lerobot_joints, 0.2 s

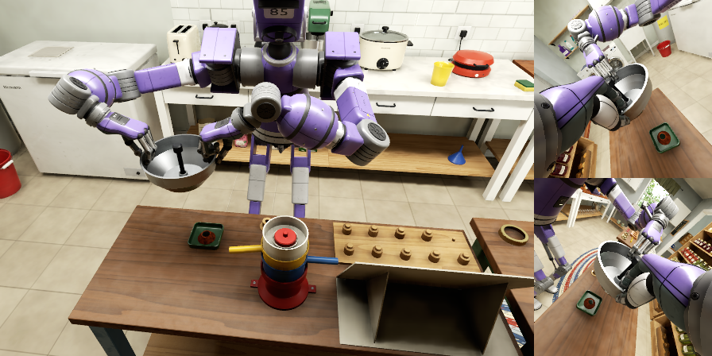R joints 86 74 -39 90 127 -96 -68, 428 -327 326, 0 17 -99, -1 99 17, 0, tips 15 39 124, 22 53 125, 5 54 125, -12 57 122. L joints 101 14 -59 103 84 -72 -8, 426 -141 327, 1 -17 -98, -1 98 -17, 0, tips 15 -40 124, 23 -54 125, 6 -53 125, -10 -43 56. Torso joints 403. Base. Camera 1124 70 827, -78 -8 -62, -10 99 0
{"right_j1.pos": 85.8, "right_j2.pos": 73.7, "right_j3.pos": -38.5, "right_j4.pos": 90.4, "right_j5.pos": 126.8, "right_j6.pos": -96.2, "right_j7.pos": -68.5, "right_grip.pos": 0, "right_thumb_x.pos": 15.4, "right_thumb_y.pos": 39.4, "right_thumb_z.pos": 124.2, "right_index_x.pos": 21.6, "right_index_y.pos": 52.8, "right_index_z.pos": 124.7, "right_middle_x.pos": 4.7, "right_middle_y.pos": 54.3, "right_middle_z.pos": 125.2, "right_ring_x.pos": -12.2, "right_ring_y.pos": 57.1, "right_ring_z.pos": 121.7, "left_j1.pos": 101.0, "left_j2.pos": 13.9, "left_j3.pos": -59.0, "left_j4.pos": 102.6, "left_j5.pos": 84.0, "left_j6.pos": -72.3, "left_j7.pos": -8.2, "left_grip.pos": 0, "left_thumb_x.pos": 15.1, "left_thumb_y.pos": -39.7, "left_thumb_z.pos": 124.0, "left_index_x.pos": 23.2, "left_index_y.pos": -54.2, "left_index_z.pos": 124.7, "left_middle_x.pos": 6.5, "left_middle_y.pos": -52.8, "left_middle_z.pos": 124.9, "left_ring_x.pos": -9.8, "left_ring_y.pos": -42.8, "left_ring_z.pos": 55.6, "t1.pos": 403.4, "forward.pos": 0.0, "left.pos": 0.0, "turn_left.pos": 0.0}

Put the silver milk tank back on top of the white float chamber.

{"right_j1.pos": 88.2, "right_j2.pos": 67.4, "right_j3.pos": -39.1, "right_j4.pos": 92.3, "right_j5.pos": 123.2, "right_j6.pos": -93.7, "right_j7.pos": -62.3, "right_grip.pos": 0, "right_thumb_x.pos": 18.2, "right_thumb_y.pos": 60.4, "right_thumb_z.pos": 115.3, "right_index_x.pos": 20.0, "right_index_y.pos": 43.8, "right_index_z.pos": 120.7, "right_middle_x.pos": 4.8, "right_middle_y.pos": 46.7, "right_middle_z.pos": 121.4, "right_ring_x.pos": -11.8, "right_ring_y.pos": 54.1, "right_ring_z.pos": 120.5, "left_j1.pos": 99.7, "left_j2.pos": 19.5, "left_j3.pos": -55.9, "left_j4.pos": 102.0, "left_j5.pos": 88.5, "left_j6.pos": -74.2, "left_j7.pos": -14.5, "left_grip.pos": 0, "left_thumb_x.pos": 17.2, "left_thumb_y.pos": -59.2, "left_thumb_z.pos": 116.3, "left_index_x.pos": 21.5, "left_index_y.pos": -45.4, "left_index_z.pos": 121.5, "left_middle_x.pos": 5.0, "left_middle_y.pos": -43.7, "left_middle_z.pos": 120.3, "left_ring_x.pos": -9.8, "left_ring_y.pos": -42.6, "left_ring_z.pos": 56.0, "t1.pos": 403.4, "forward.pos": 0.1, "left.pos": -0.1, "turn_left.pos": 0.0}
